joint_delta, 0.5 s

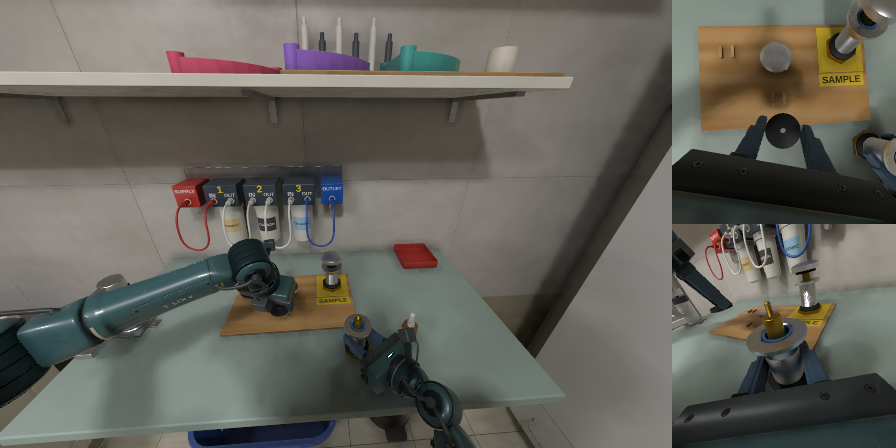R joints -12 -1 -4 115 -130 37 -51, 475 -99 41, 84 51 -18, 52 -86 0, 40. L joints 73 30 -77 100 -123 82 50, 534 82 102, 40 -9 -91, -30 -95 -4, 47. Torso joints 403. Base. Camera 120 -10 521, 89 -10 -45, -11 -99 0

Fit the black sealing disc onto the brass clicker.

R500500502499500502503490 L554335502471541544480497 B500500500
